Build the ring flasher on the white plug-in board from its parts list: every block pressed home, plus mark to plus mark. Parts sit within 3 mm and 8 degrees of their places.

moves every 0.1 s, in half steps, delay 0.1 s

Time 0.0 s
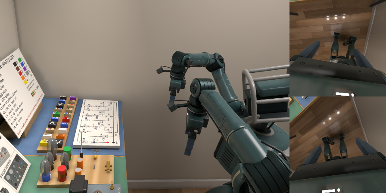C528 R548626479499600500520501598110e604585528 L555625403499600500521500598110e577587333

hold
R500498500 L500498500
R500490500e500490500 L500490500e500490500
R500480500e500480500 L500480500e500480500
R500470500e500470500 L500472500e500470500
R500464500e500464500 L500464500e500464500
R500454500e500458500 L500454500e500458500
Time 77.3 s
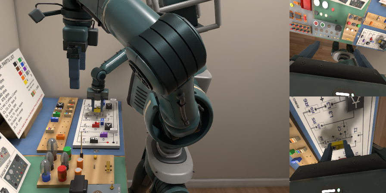C528 R455671514499600500599501512035e506581558 L466561377499600500489500599110e509524318

hold
hold
R500510500
R500524500
R500534500
R500538500
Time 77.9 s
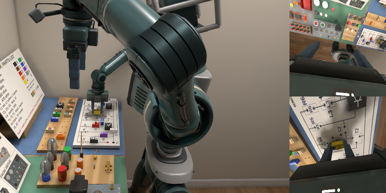C528 R455673514499600500599501512035e504582557 L466561377499600500489500599110e509524318

R502538499
R502536499
R502518499
R502496499
R502492499
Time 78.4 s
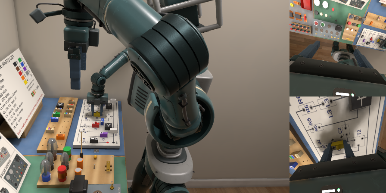C528 R454677514499600501599501512035e502584557 L466561376499600500489500599110e509524318

hold
hold
hold
R502492499500500500510
hold
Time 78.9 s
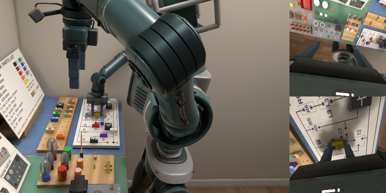C528 R454677514499600500599501512036e503583557 L466561377499600500489500599110e509524318

hold
hold
R498494501
R496466500500496500500
R486438497500486500483
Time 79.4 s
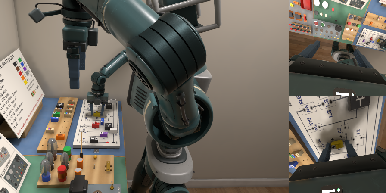C528 R455675514499600501599501512045e503583557 L466561377499600500489500599110e509524318

R444440491500456500500
R398462485500424500500
R368484480500402500500e405540471
R364496478502394499500e395538458
R363500479501388502500e393534448
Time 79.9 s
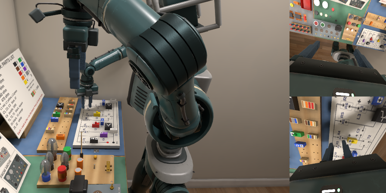C528 R437664511499600500583501556028e494586554 L466561377499600500489500599110e509524318

R370504479500390500500e401526442
R382512483500394500500
R402522485501404502500
R440536491501434502500
R472542497501466502500
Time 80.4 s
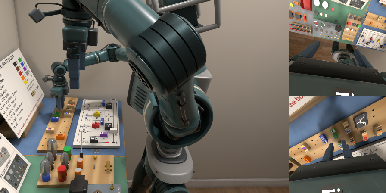C528 R405666506500600500503500600028e470593540 L466561377499600500489500599110e509524318

R494532502
hold
hold
hold
R500522500
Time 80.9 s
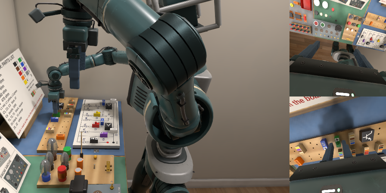C528 R401672505499600500488500599028e467596536 L466561377499600500489500599110e509524318

R500540500
R502536499
R500518500500500500472
R500506500
hold
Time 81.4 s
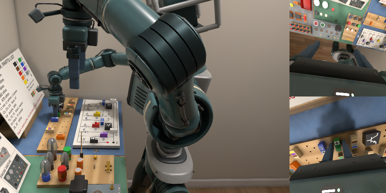C528 R401678505499600500488500599026e466599535 L466561377499600500489500599110e509524318

hold
hold
hold
R500494500
R500464500
R504430502
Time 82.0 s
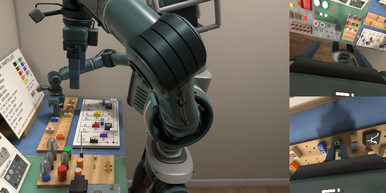C528 R402678505499600500488500599015e466599535 L466561377499600500489500599110e509524318

R526412519
R555420538
R586448559
R606480572
R616498580
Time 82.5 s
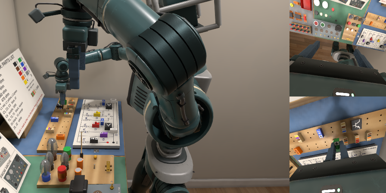C528 R412660512499600500488499599015e478590546 L466561377499600500489500599110e508524318

R617500579
R617502579
R611506573
R596524564
R571540547e554476506
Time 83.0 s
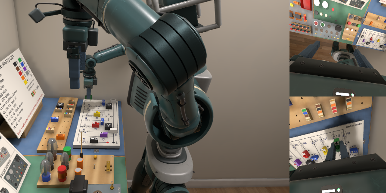C528 R442660533499600500488499599015e508579558 L466561377499600500489500599110e508524318

R539550527e518498503
R511548510
R501532502
R500514500
hold
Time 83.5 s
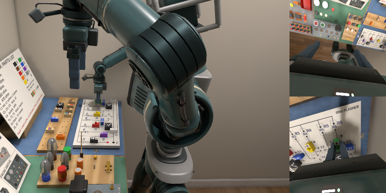C528 R452671540499600500488500599015e513577559 L466561377499600500489500599110e509524318

hold
R500510500
R500522500
R500534500
R500538500
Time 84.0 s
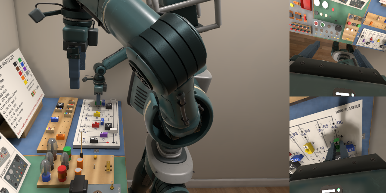C528 R452673540499600500488499599015e512577559 L466561377499600500489500599110e509524318

R502540499
R502538499
R502518499
R502498499
R502494499
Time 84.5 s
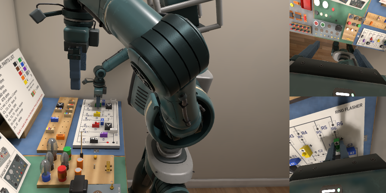C528 R451677540498600501488499599015e510578558 L466561376499600500489500599110e509524318

hold
hold
hold
R502492499499500498510
hold
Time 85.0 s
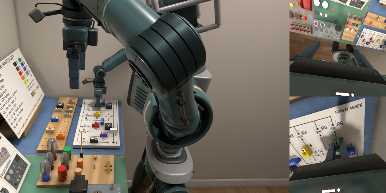C528 R451677540499600501488499599015e510578558 L466561377499600500489500599110e509524318

hold
hold
R498496501
R496468500
R484438501500500500503
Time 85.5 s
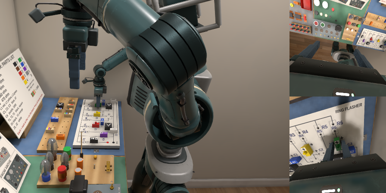C528 R451675540499600500488500599025e512577559 L466561377499600500489500599110e509524318

R441440505
R397462509
R371488510
R366500510
R379510509
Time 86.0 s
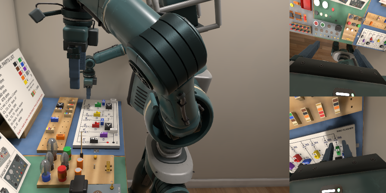C528 R433664541500600500488500599028e502582557 L466561377499600500489500599110e509524318

R400520507e411534462
R437536505e440524470
R472542504e466518481
R492530503e490512492
Re499504498
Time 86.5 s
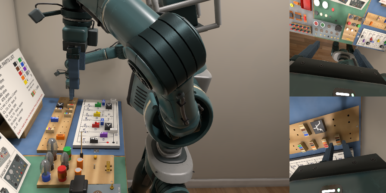C528 R412670543500600500488500599028e482590549 L466561377499600500489500599110e509524318

hold
hold
R500520500
R501538502
R502536499
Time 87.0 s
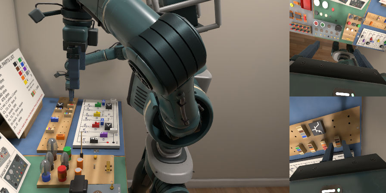C528 R412673543499600500488500599028e482591548 L466561377499600500489500599110e509524318

R500520500501500502472
hold
hold
hold
R500494500
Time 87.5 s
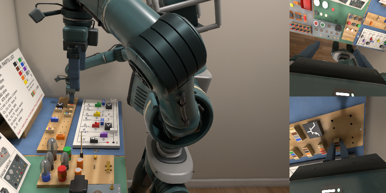C528 R412678543499600500488499599015e481593548 L466561377499600500489500599110e509524318

R500462500
R504428500
R531412485
R564420466
R596450450
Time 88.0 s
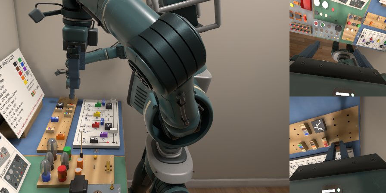C528 R414666542498600501488499599015e486589551 L466561377499600500489500599110e508524318

R614486441
R608520442498500497500
R585540455
R549552473
R520554490
